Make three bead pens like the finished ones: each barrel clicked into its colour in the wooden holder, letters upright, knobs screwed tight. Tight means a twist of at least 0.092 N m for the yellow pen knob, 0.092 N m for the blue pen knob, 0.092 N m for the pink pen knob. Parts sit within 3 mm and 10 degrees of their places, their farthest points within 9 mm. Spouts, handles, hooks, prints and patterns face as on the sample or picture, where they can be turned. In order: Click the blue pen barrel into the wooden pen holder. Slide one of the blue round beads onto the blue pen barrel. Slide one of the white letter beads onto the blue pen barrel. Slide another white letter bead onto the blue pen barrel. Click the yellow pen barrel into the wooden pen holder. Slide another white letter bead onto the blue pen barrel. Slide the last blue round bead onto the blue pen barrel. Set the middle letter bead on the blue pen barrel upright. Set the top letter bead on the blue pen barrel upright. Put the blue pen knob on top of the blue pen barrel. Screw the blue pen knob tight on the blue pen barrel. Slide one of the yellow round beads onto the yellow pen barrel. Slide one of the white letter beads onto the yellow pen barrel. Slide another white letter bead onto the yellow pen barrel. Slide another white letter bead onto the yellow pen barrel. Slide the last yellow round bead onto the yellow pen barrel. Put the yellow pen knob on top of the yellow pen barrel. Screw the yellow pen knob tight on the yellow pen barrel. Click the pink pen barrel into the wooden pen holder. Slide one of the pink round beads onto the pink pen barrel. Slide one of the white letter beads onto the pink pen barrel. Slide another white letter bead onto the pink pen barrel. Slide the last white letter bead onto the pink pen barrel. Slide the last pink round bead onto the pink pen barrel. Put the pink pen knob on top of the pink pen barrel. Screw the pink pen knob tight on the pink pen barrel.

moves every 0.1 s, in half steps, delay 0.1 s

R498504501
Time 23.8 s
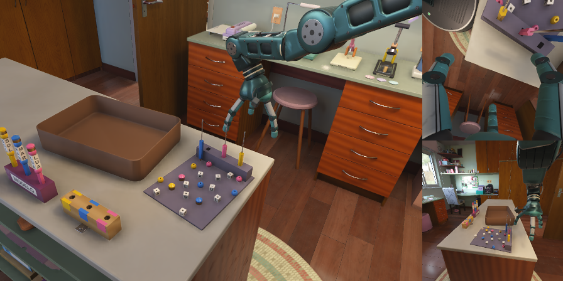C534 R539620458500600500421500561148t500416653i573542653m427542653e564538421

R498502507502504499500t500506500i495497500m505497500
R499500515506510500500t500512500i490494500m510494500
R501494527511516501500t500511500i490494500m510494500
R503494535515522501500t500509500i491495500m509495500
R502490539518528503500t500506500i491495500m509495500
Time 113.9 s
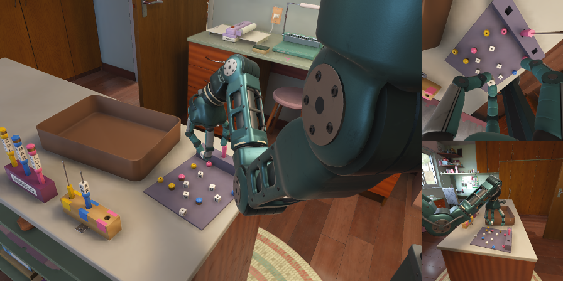C534 R499616414500600500595500468048t500488652i557533652m483510654e525594353

R404474452500492500500
R404474452500492500500
R404476452501492502500
R403480450499490503500
R403482450498490501500
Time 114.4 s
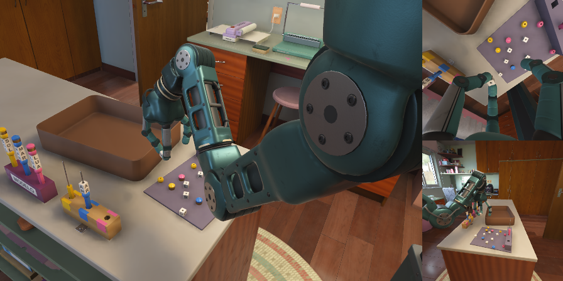C534 R476609403501600500597500474048t500488652i557533652m483510654e514593351

R403482450500492500500
R402484450501492502500
R403486450501490502500
R407488453500490500500
R419490459500492500500
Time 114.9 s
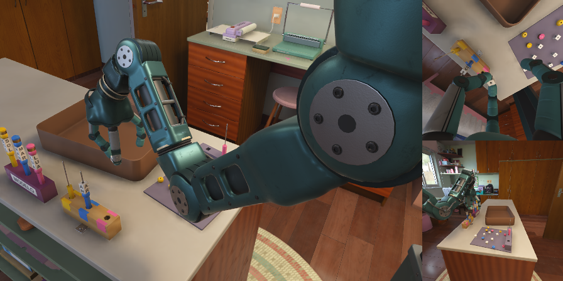C534 R448604388500600500599500483048t500488652i557533652m483510654e497588346

R439494468
R462496481499498503500
R480500490
R492500496500498500500
hold
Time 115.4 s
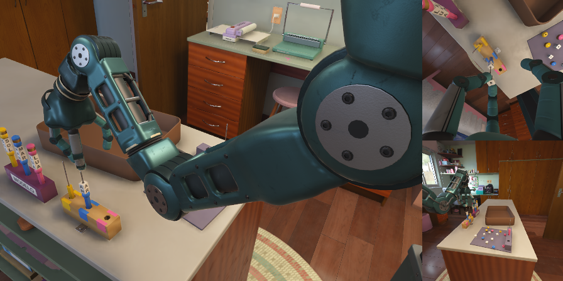C534 R436602382500600500599500487048t500488652i557533652m483510654e491585345

hold
hold
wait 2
R500504500500494500500
R498506501497486499500
R497508503496478495500
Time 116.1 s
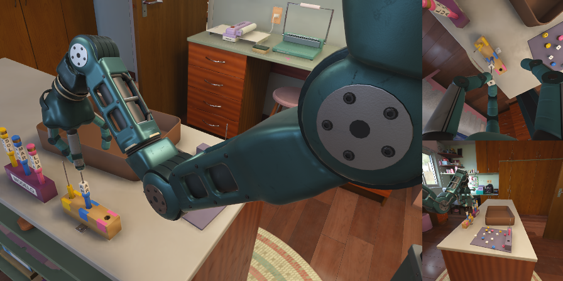C534 R436602382501600500599499490048t500488652i557533652m483510654e491585345

R495510504497472492500
R495512504497468491500
R494510502497470491500
R496508501497474492500
R496508501498478494500
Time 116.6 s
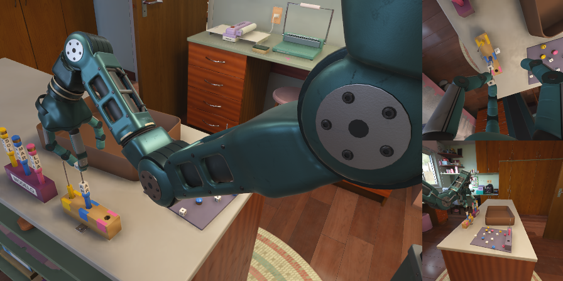C534 R435604383508600498599492515048t500488652i557533652m483510654e488580348

R498512501499486498500
R500514500
R500518500
R500518500500500500500
hold
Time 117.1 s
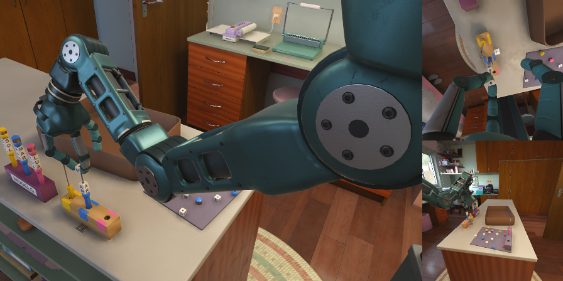C534 R434607383510599498597491524048t500488652i557533652m483510654e488580348

R500506500
hold
hold
R500514500
R500528500
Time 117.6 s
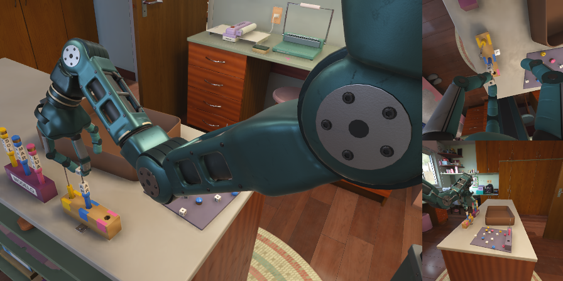C534 R434608383510599498597491524048t500488652i557533652m483510654e489581348

R500532500
R500528500
R500522500
R500516500
hold
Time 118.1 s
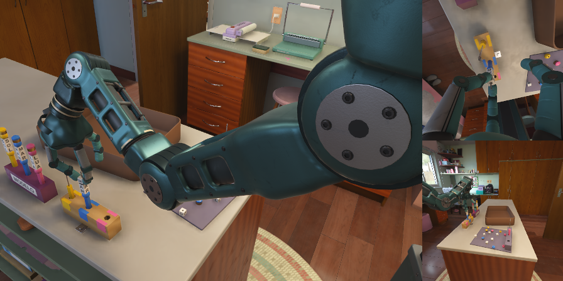C534 R434615383510599498597491524048t500488652i557533652m483510654e490582347

hold
hold
Rt500499500i498499500m499501500
Ri497498501
Rt500498500
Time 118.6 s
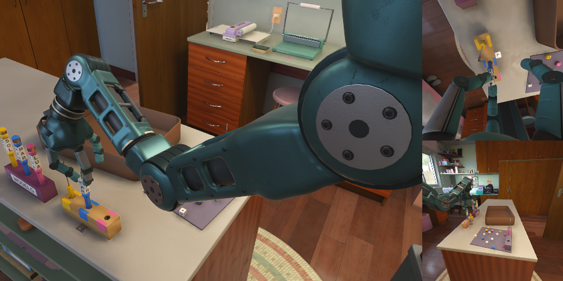C534 R435615383510599498597491524049t500488652i557533652m482510654e490583347

Ri497498501m499501500
Rt500498500i497498501
Ri497498500
Ri497498500m499501500
Rt500499500i497498500
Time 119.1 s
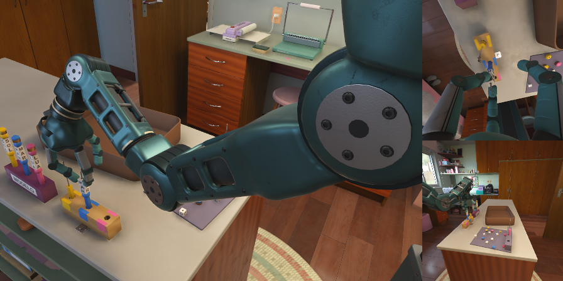C534 R435615383510599498597491524047t500485652i550529654m480512654e490583347

Ri497498500m499501500
Rt500499500i497498500
Rt500499500i497498500m499501500
Rt500499500i497498500
Rt500498500i497498500m499501500
R500498500t500496500i495497500m497501499
R500480500i495497500
R500460500i496497500
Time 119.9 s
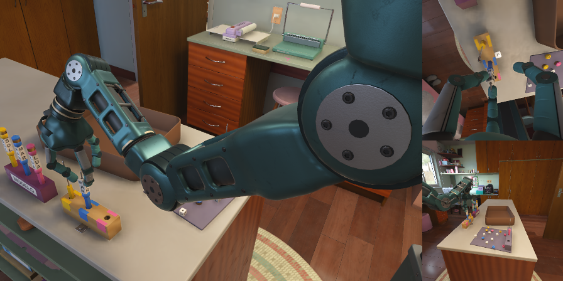C534 R435614383510599498597491524047t500481652i543525653m477513653e490582347

R500448500i496498500m497501499
R504450501i496498500
R521468506500506500500
R542488512500512500500i496498501
R569506519501520502500
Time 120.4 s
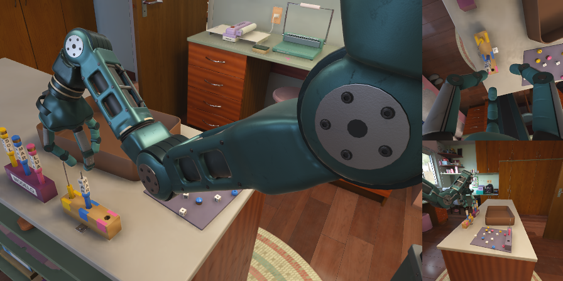C534 R439603384510600498598491520045t500480652i538522654m475515652e490581350

R590518525499526503500i496498500
R600526528501528502500i495497500
R600530528501528502500
R600534528501528502500i496498500
R600534528501528502500i496498500
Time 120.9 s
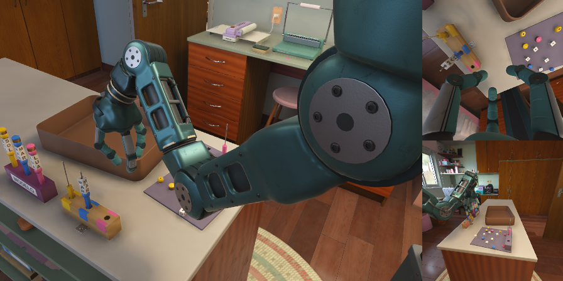C534 R461608390506600496600494498041t500480652i532519654m475515652e503590349

R597536527503528501500i496497500
R597536527503528501500i496497500
R597538527503526501500i496497499
R597540527503526501500i495497499
R597542527503528501500
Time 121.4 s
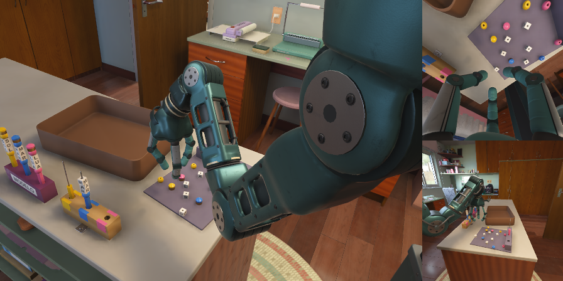C534 R490619398503600497595497470036t500480652i526515653m475515652e522599343

R595542528503528501500i496498499
R595544528503526501500i496498499
R595548526503526501500i496498499
R590552525502526499500i497498500
R585552522502524499500
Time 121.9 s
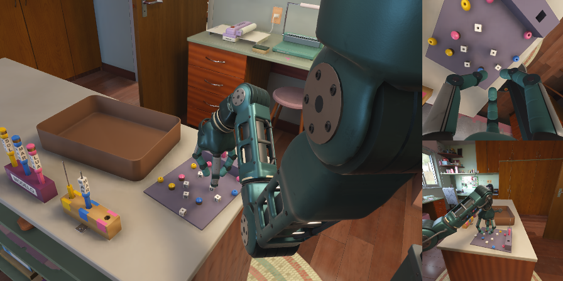C534 R512629404500600498587499450032t500480652i521512652m475515652e532602339

R569550517502520499500i498499500
R549542513502514499500
R526532508502506499500
R509520503502502499500
R503510501
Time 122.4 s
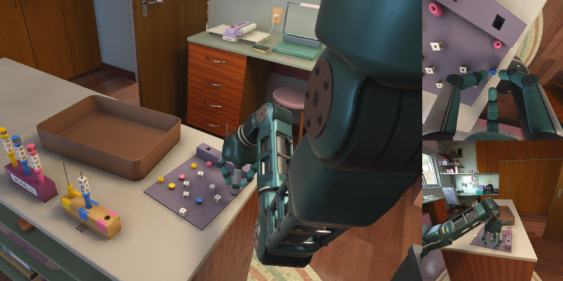C534 R526639408500600499579500439031t500480652i519511652m475515652e537604335

R500504500
hold
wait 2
R500512500i499499500m504498500
R499524498
R499528498m504498500
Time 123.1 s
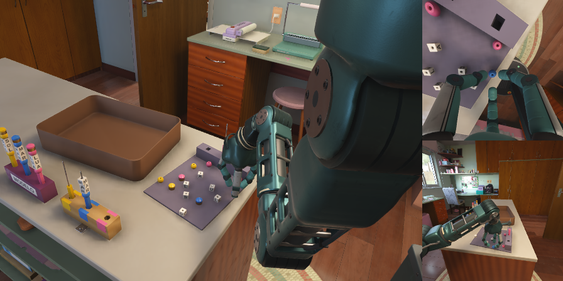C534 R526641408500600500579500439029t500480652i518511652m476514652e537604335

R500524500m504497500
R500518500m504498500
R500512500t500502499i496498498m503498498
R500506500t500499500i500500501m502499500
Ri501500500
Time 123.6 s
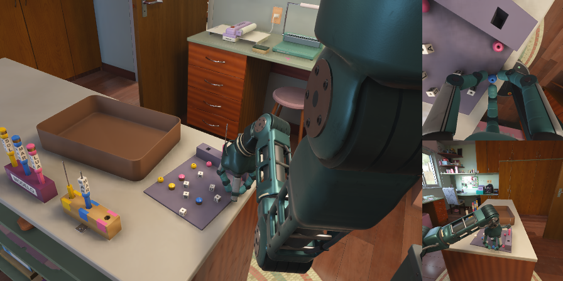C534 R526646408500600499579500439023t500481652i516509652m482510652e537605333

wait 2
Rt500504500i496498500m504498500
Ri496498500
Rt500504500m504497500
Rt500504500i496498500m505497500
Rt500504500i496498500m505497500
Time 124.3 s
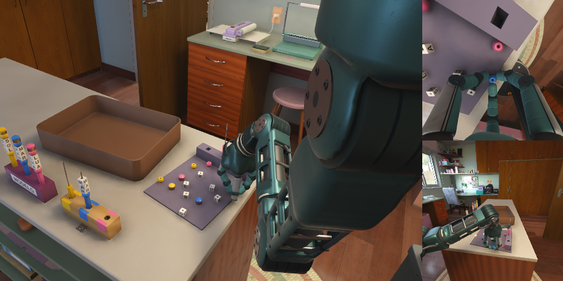C534 R526645408500600500579500439017t500484652i514508652m485509653e537605333

Rt500499500i501500500
Rm506497499
Rt500504499i495497498m505497498
Rt500508497i490494496m509495495
Rt500507498i492495497m506496496
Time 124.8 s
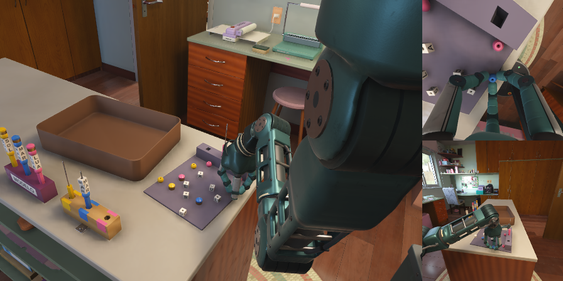C534 R526645408500600500579500439013t500485653i514508653m488507653e537605333

R498492501m507496496
R496468499i492495496m507496496
R482444496500496500500t500506497
R458428487500488500500
R432424480500482500500
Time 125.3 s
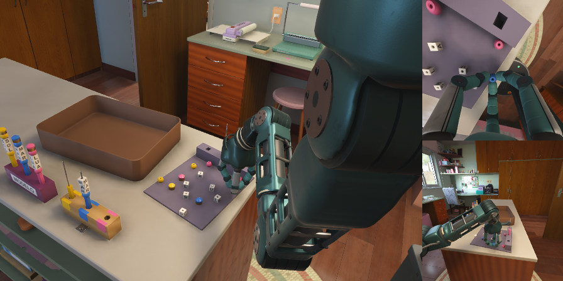C534 R525639407500600500580500440012t500485653i513508653m489506652e536604335

R419432476500478500500
R409444473498476501500
R402452471498474501500
R400458470498474501500
R400460470501474502500
